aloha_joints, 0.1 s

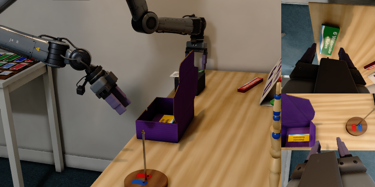R joints -59 31 -6 135 6 -35 20, 245 -263 175, 63 9 -77, 15 -99 0, 56. L joints 10 10 56 70 30 -93 -4, 273 599 54, -2 -17 -99, 99 -13 0, 77. Torso joints 689. Base. Camera 809 -1534 730, -34 87 -35, 94 35 -5
[0.175, 0.167, 0.972, 1.225, 0.524, -1.623, -0.065, 0.81, -1.022, 0.544, -0.100, 2.355, 0.111, -0.613, 0.346, 0.59, 0.689, 0.000, 0.000, 0.000]

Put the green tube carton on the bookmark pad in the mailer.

[0.208, 0.175, 1.018, 1.128, 0.496, -1.540, -0.076, 0.78, -1.023, 0.544, -0.100, 2.356, 0.111, -0.613, 0.346, 0.59, 0.689, 0.000, 0.000, 0.000]
